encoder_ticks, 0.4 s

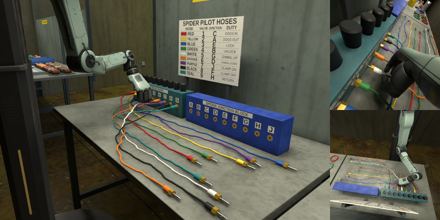R joints -43 6 88 -28 -98 119, 469 220 53, 13 21 -97, 25 -95 -17, 1, tips 22 43 128, 24 73 131, 8 52 89, -13 48 79. Torso joints 813. Base. Camera 62 -1089 415, 36 89 -29, 93 -38 0
1564,2114,3051,1726,928,3397,1,22,43,128,24,73,131,8,52,89,-13,48,79,813,0,0,2048

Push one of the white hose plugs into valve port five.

1564,2119,3045,1727,927,3399,1,22,47,129,24,73,130,8,52,90,-13,48,80,813,0,0,2048
